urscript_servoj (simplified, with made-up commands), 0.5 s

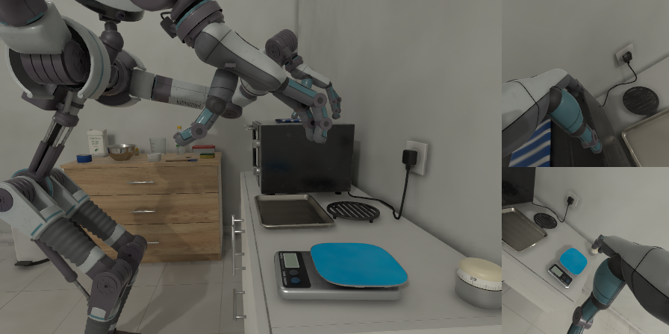R joints 31 130 -33 110 -26 17 142, 580 -610 255, 0 0 -100, 99 16 0, 119, tips 21 -45 130, 30 159 131, 6 160 131. L joints 106 16 -61 93 41 -98 59, 829 -72 295, 0 0 -100, -100 0 0, 119, tips 22 14 152, 30 -130 154, 6 -130 154. Torso joints 382. Camera 552 -1040 311, 6 98 -20, 100 -6 -1
right: servoj([0.5331, 2.2704, -0.5793, 1.9265, -0.4558, 0.3005, 2.4722])
right: rq_move(0)
right: set_thumb([0.021, -0.045, 0.130])
right: set_index([0.030, 0.159, 0.131])
right: set_middle([0.006, 0.160, 0.131])
left: servoj([1.8549, 0.2864, -1.0639, 1.6179, 0.7146, -1.7125, 1.0349])
left: rq_move(0)
left: set_thumb([0.022, 0.014, 0.152])
left: set_index([0.030, -0.130, 0.154])
left: set_middle([0.006, -0.130, 0.154])
set_torso([0.382])

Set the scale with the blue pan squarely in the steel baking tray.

right: servoj([0.3297, 2.0198, -0.2598, 1.7133, -0.5650, 0.5605, 2.2095])
